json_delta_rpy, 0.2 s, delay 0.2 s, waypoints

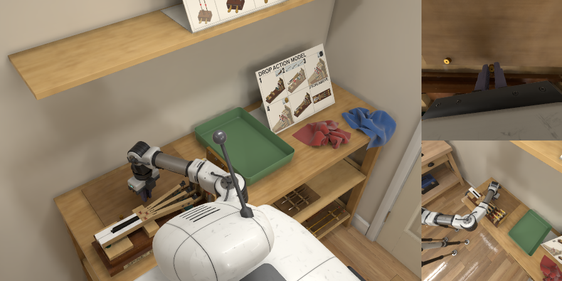R 795 -166 905, -1 1 -100, 25 -97 -1, 12. Base. Camera -117 219 2093, 59 -44 -68, -59 -81 1

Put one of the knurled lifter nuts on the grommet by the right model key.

{"arm": {"position": {"x": -5.6, "y": -12.0, "z": 40.2}, "rotation": {"roll": 0.0, "pitch": 0.0, "yaw": 5.3}, "grip": 0.07}, "base": {"forward": 0.2, "left": -0.3, "turn_left": 0.0}}
